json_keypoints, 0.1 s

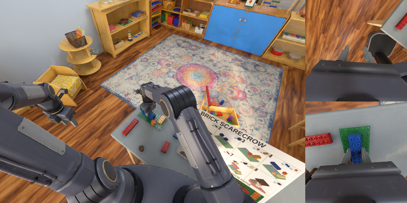R 514 138 43, 1 0 -100, 90 -43 0, 31. L 278 488 185, 0 0 -100, 1 -100 0, 45. Base. Camera 46 18 767, 61 12 -78, 20 -98 0
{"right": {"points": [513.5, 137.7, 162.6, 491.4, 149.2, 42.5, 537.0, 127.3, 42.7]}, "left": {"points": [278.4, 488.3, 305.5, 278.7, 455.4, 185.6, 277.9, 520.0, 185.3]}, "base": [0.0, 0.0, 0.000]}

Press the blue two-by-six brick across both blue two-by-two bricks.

{"right": {"points": [514.1, 138.4, 167.6, 498.1, 146.4, 47.6, 530.8, 130.6, 47.7]}, "left": {"points": [278.8, 487.9, 306.2, 279.2, 455.3, 186.3, 278.4, 519.8, 186.1]}, "base": [0.0, 0.1, 0.000]}
